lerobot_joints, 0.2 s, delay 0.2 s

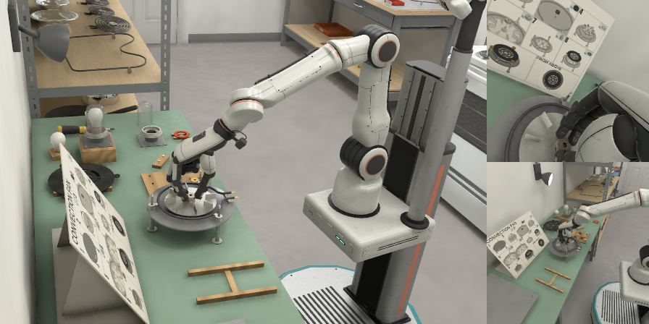R joints 3 0 115 -33 38 30, 618 -51 108, 0 2 -100, 90 -43 -1, 15, tips 21 49 176, 34 85 178, 8 86 177, -14 57 87, -30 56 78. Torso joints 385. Base. Camera 1146 1112 919, -44 -76 -48, -88 47 8
{"j1.pos": 2.5, "j2.pos": 0.0, "j3.pos": 115.1, "j4.pos": -33.3, "j5.pos": 37.6, "j6.pos": 30.0, "grip.pos": 11, "thumb_x.pos": 20.8, "thumb_y.pos": 49.1, "thumb_z.pos": 176.2, "index_x.pos": 34.2, "index_y.pos": 84.9, "index_z.pos": 178.0, "middle_x.pos": 8.3, "middle_y.pos": 86.3, "middle_z.pos": 177.4, "ring_x.pos": -13.6, "ring_y.pos": 56.7, "ring_z.pos": 87.1, "little_x.pos": -29.5, "little_y.pos": 56.3, "little_z.pos": 78.4, "t1.pos": 384.6, "forward.pos": 0.0, "left.pos": 0.0, "turn_left.pos": 0.0}

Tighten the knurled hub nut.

{"j1.pos": 0.7, "j2.pos": 0.7, "j3.pos": 114.4, "j4.pos": -40.6, "j5.pos": 41.5, "j6.pos": 40.5, "grip.pos": 0, "thumb_x.pos": 23.8, "thumb_y.pos": 73.1, "thumb_z.pos": 168.2, "index_x.pos": 31.3, "index_y.pos": 71.7, "index_z.pos": 174.0, "middle_x.pos": 8.4, "middle_y.pos": 74.3, "middle_z.pos": 172.9, "ring_x.pos": -14.0, "ring_y.pos": 57.7, "ring_z.pos": 82.0, "little_x.pos": -29.8, "little_y.pos": 57.9, "little_z.pos": 73.6, "t1.pos": 384.6, "forward.pos": -0.1, "left.pos": 0.1, "turn_left.pos": 0.0}
